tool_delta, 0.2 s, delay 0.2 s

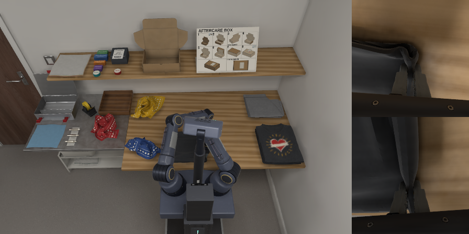R 164 1629 1037, -10 99 -14, 99 10 -2, 9. L 165 1629 1221, -11 99 -13, 99 10 -2, 9. Base. Camera 2449, -2 75 66, 100 3 0

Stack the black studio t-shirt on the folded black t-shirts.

R500497502500500500495 L501496503500500500498 B500500500
